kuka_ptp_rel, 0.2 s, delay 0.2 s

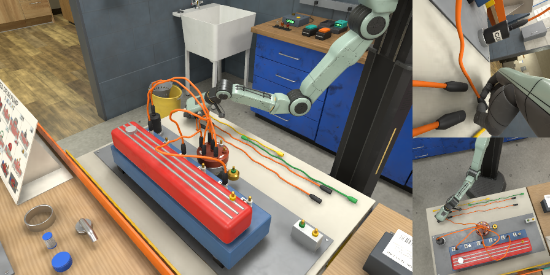R joints 12 26 83 -28 -69 -12, 714 -247 808, -11 -54 -84, 98 -20 0, 2, tips 22 41 128, 25 71 131, 8 52 82, -14 48 73. Torso joints 568. Base. Camera 982 1008 1618, -20 -78 -59, -97 25 -1

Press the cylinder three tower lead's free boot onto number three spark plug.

PTP_REL {A1 -2.83, A2 -0.26, A3 5.34, A4 -0.77, A5 -4.82, A6 6.86}
GRIP(0.0)
SET_thumb({thumb_x -0.5, thumb_y -5.9, thumb_z 4.5})
SET_index({index_x -1.0, index_y 4.9, index_z 4.8})
SET_middle({middle_x 0.0, middle_y 0.0, middle_z -1.5})
SET_ring({ring_x 0.0, ring_y 0.8, ring_z -1.9})
